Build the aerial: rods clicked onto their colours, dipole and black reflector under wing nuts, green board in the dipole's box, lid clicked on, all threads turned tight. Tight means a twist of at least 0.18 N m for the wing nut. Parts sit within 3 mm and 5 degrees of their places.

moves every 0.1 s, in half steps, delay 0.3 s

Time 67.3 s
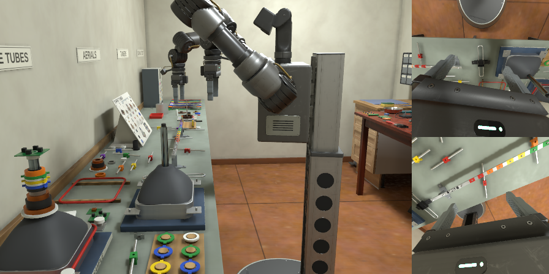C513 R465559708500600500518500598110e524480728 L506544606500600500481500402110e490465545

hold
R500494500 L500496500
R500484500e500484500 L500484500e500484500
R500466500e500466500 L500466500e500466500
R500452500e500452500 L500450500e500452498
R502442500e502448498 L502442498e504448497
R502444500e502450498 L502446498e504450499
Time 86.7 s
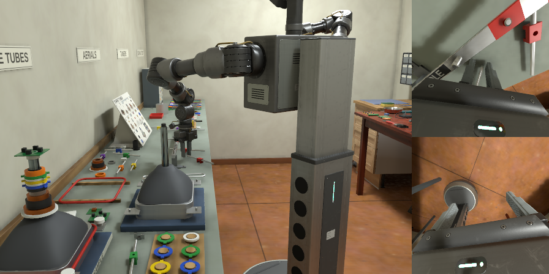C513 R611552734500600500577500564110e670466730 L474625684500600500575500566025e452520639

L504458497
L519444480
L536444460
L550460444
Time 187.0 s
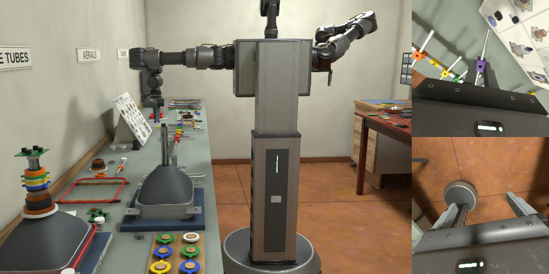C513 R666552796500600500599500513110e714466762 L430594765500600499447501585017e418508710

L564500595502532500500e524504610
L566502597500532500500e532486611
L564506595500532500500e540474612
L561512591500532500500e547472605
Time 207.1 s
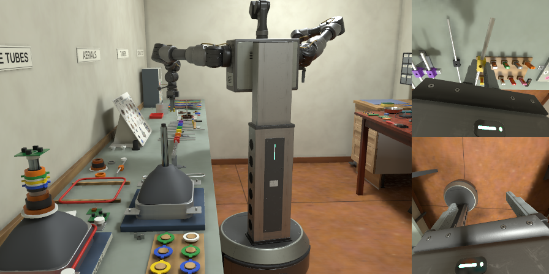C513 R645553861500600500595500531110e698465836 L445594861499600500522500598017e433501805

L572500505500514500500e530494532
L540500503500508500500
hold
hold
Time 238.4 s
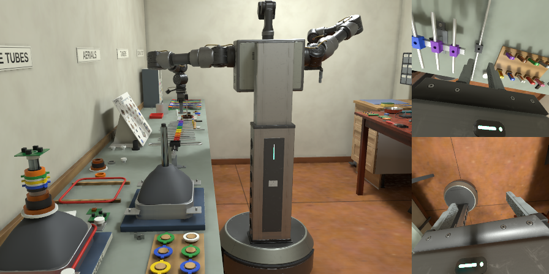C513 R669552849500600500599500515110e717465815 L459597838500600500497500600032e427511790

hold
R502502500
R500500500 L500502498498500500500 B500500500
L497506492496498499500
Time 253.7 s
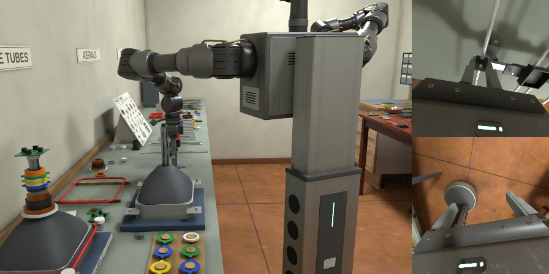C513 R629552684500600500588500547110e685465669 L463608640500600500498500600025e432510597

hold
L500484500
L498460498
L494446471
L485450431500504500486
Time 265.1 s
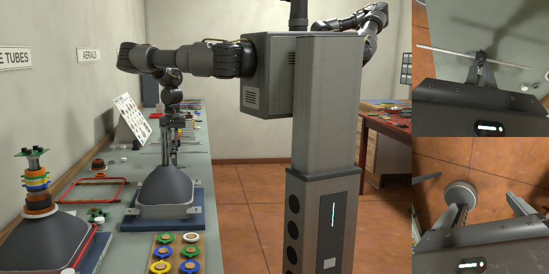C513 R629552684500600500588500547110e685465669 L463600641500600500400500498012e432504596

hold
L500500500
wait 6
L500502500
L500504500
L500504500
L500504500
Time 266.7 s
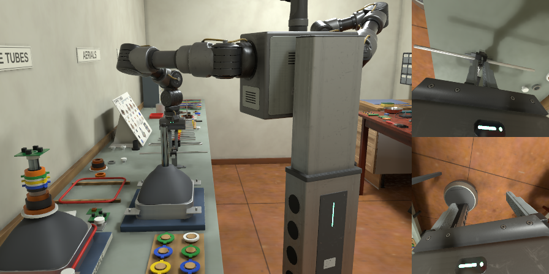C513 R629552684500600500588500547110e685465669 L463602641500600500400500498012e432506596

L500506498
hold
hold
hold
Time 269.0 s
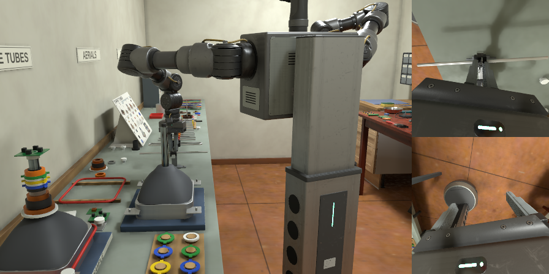C513 R629552684500600500588500547110e685465669 L463605641500600499407501535013e432506598

L498500502500612500500e503482506
L498500502500604500513
L497500504500568500500
L500500502500530500500
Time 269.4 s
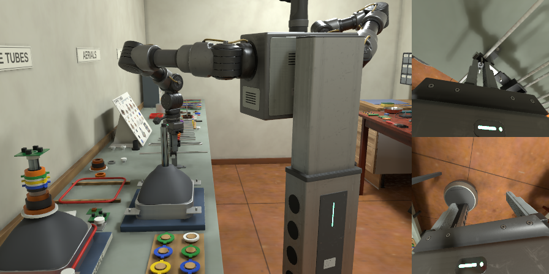C513 R629552684500600500588500547110e685465669 L463605641500600499459501591013e433504599

L500500500
L500498498
L500484498
L500470498500500500474
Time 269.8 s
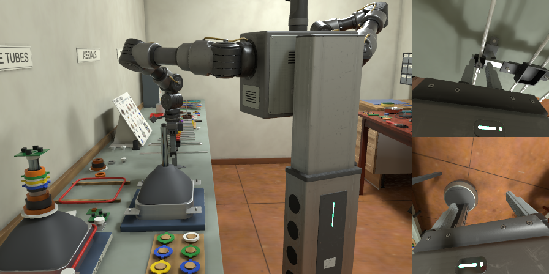C513 R629552684500600500588500547110e685465669 L463605641500600499498501600026e434502600

L500474484
L500490470
L499500474
hold
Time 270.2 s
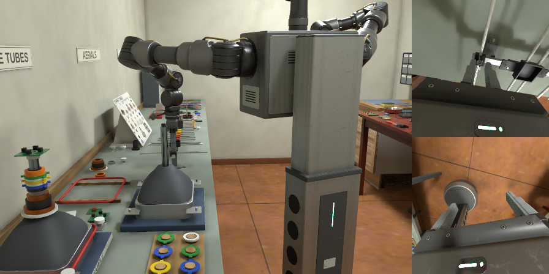C513 R629552684500600500588500547110e685464669 L463601641500600500498500600014e434500599

hold
hold
hold
hold
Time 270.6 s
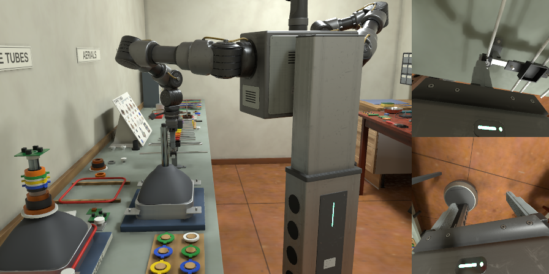C513 R629552684500600500588500547110e685464669 L463601637500600500498500600000e432499596

hold
Re501506494 L500508500
L498516500
L490514499
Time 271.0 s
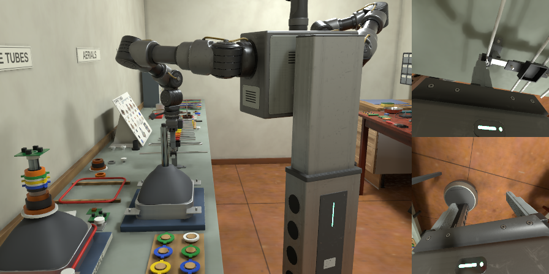C513 R629552684500600500588500547110e685464669 L463601637500600499498501600000e432499596

L480504501
L479502505
L482500514
L490500531
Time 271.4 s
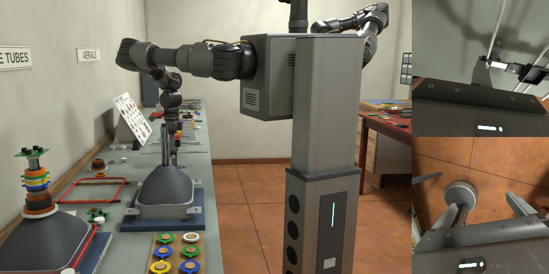C513 R629552684500600500588500547110e685465668 L461603637500600499498501600000e432501596

L496500544
L504500543
L514500528
L531500510
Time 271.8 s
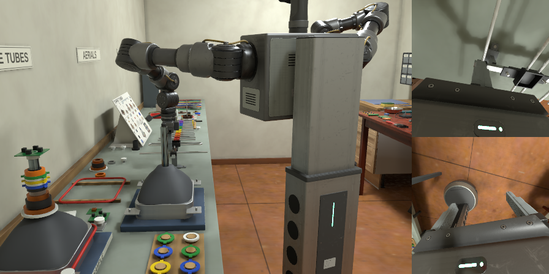C513 R629552684500600500588500547110e685465669 L459603639500600499498501600000e432502596

L544500502
L541500495
L528500488
L512500471e492496487
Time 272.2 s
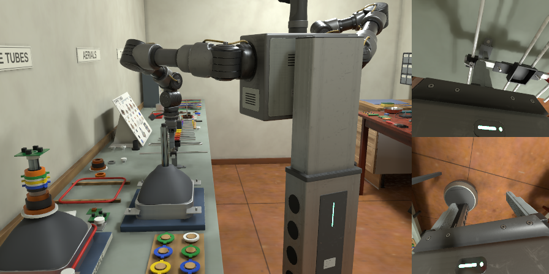C513 R629552684500600500588500547110e685465669 L462603645499600499498501600000e435502601

L502500456e483494474
L493500459
L486500470
L470500486
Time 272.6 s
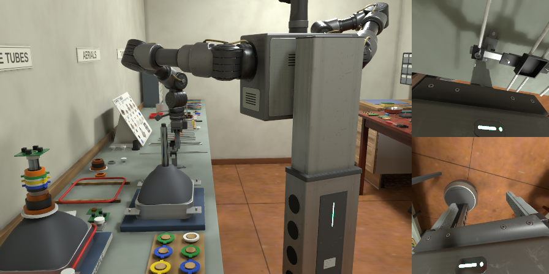C513 R629552685500600500588500547110e685465669 L467603643499600499498500600000e435502602

L456500496
L457500504
L470500512
L488500531
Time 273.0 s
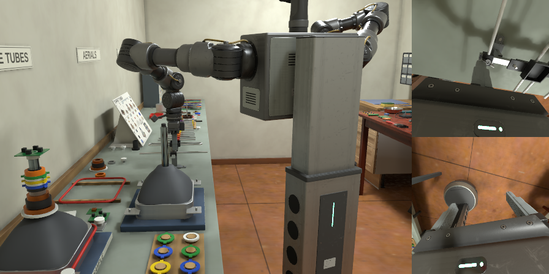C513 R629552684500600500588500547110e685465669 L464603637500600500499500600000e432502597

L498500544
L506500545
L514500528
L531500512
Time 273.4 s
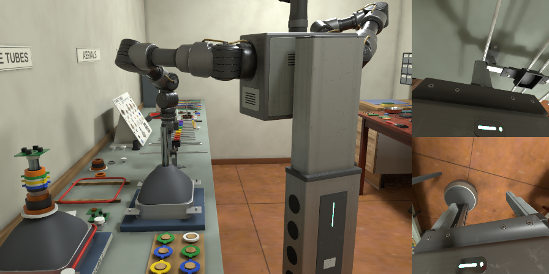C513 R628552684500600500588500547110e685465669 L458604640500600499498501600000e432502596

L542500504
L541500495e512496518
L528498488
L514498472
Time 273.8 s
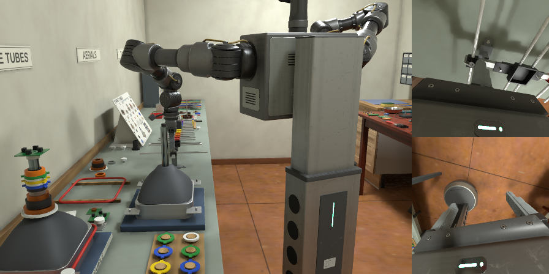C513 R628552684500600500588500547110e685465669 L462604645499600499498501600000e435502601

L504500456
L494502457
L486502468
L470500486
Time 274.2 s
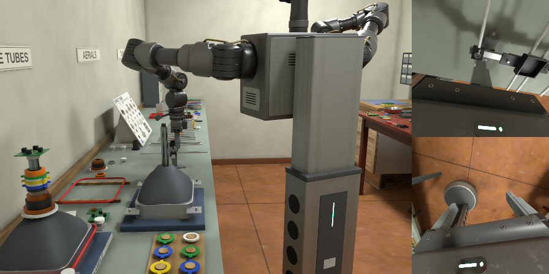C513 R629553685500600500588500547110e685465669 L467603642499600500498500600000e435502602

L458500496
L457500506
L468500514
L486500530
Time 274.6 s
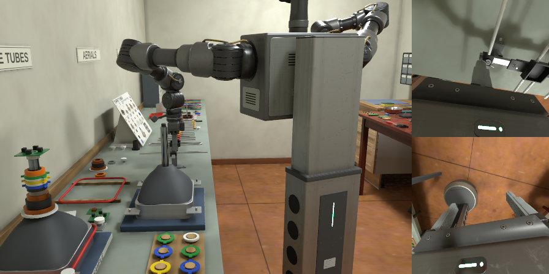C513 R629552684500600500588500547110e685465669 L464604637500600500498500600000e432502597

L498500544
L506500543
L516500528
L531500512
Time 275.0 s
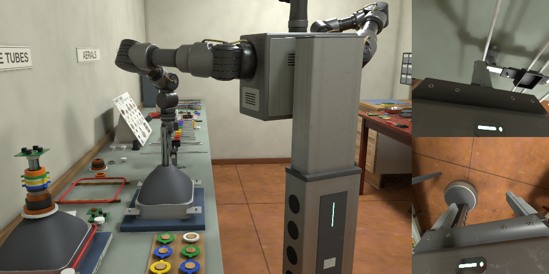C513 R628552684500600500588500547110e685465669 L458604640500600499498501600000e432502596

L542498504e513494522
L541498495
L528498488
L512500469
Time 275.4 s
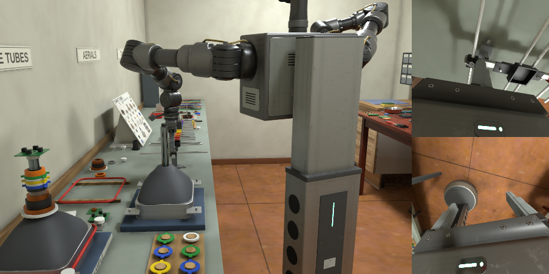C513 R629552684500600500588500547110e685465669 L462604645499600499498501600000e435503601

L502502456
L493502459
L486502470
L471500488
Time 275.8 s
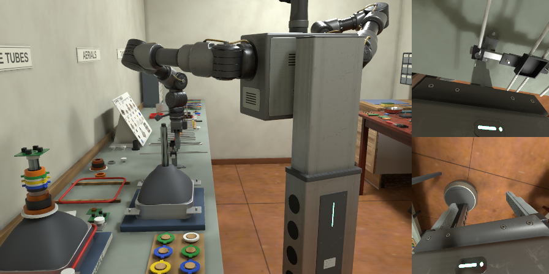C513 R629553685500600500588500547110e685465669 L467604642499600500498500600000e435502602

L458500496
L457500504
L468500512
L486500530
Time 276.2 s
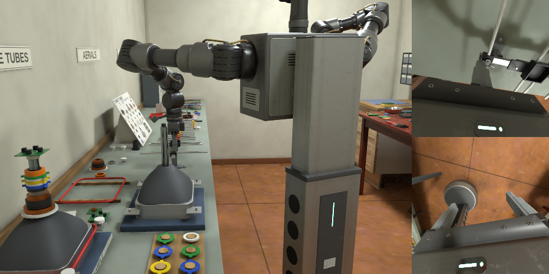C513 R629552684500600500588500547110e685465669 L464604637500600500499500600000e432503597

L498500544
L506500545
L514500530
L529500512e512496520
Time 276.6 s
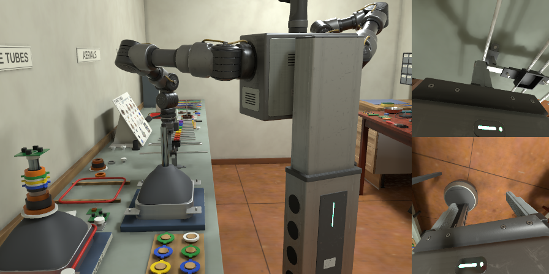C513 R628552684500600500588500547110e685465669 L458604640500600499498501600000e432503596

L542498502e512496520
L541498495e510498515
L529498492e501496504
L513492492
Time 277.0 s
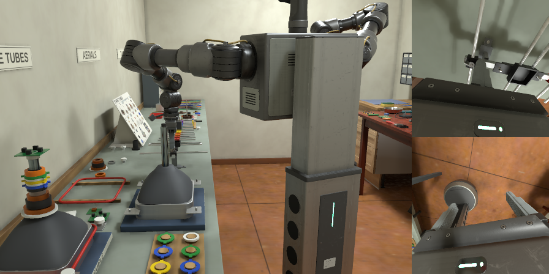C513 R629552684500600500588500547110e685465669 L462604645499600499498501600000e435503601

L501484494500500500526
L484486486
L471492478
L476498483
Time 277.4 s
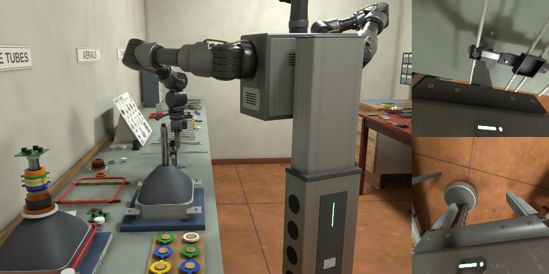C513 R629552685500600500588500547110e685465669 L467603644499600499498501600000e436502603

hold
hold
hold
L500498500
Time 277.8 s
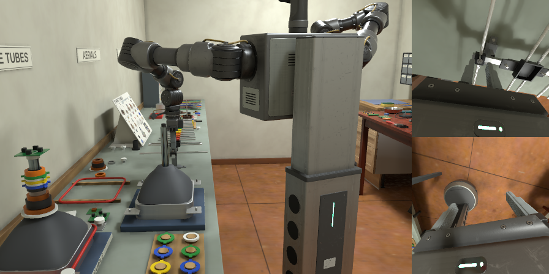C513 R629552684500600500588500547110e685465669 L463601641499600500498500600026e433501599

hold
hold
hold
hold
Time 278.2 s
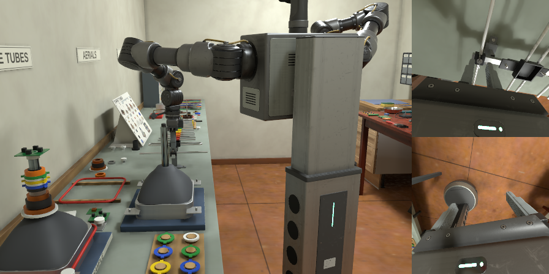C513 R629552684500600500588500547110e685465669 L463601641499600499498501600026e433501599

L500518500
L498532500500500500474
L498528498
L500512500
hold
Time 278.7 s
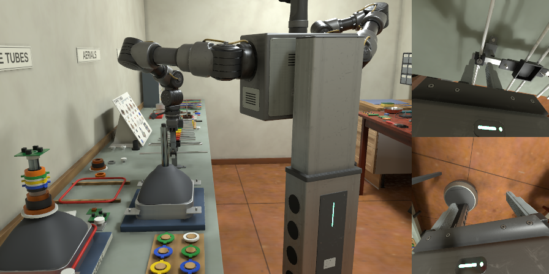C513 R629552684500600500588500547110e685465669 L463602641499600500498500600026e433501599

L499504504502504500500
L499504504500530498500
L499502504500560498500
L499502504500576500500
